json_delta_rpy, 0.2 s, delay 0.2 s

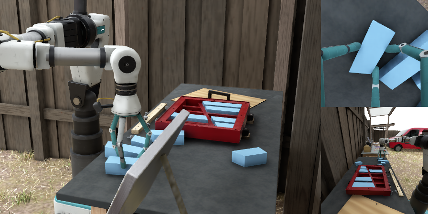R 433 -484 37, 0 0 -100, -15 99 0, 54, tips 0 -37 199, 24 17 198, -28 19 199. Base. Camera 883 -1421 521, -33 90 -30, 94 35 0

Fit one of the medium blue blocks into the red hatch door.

{"arm": {"position": {"x": 1.1, "y": 10.9, "z": 28.1}, "rotation": {"roll": 0.0, "pitch": 0.0, "yaw": -0.5}, "thumb": {"thumb_x": 0.0, "thumb_y": -1.8, "thumb_z": 0.6}, "index": {"index_x": 0.6, "index_y": 1.1, "index_z": 0.6}, "middle": {"middle_x": -1.6, "middle_y": 3.2, "middle_z": 0.7}}}
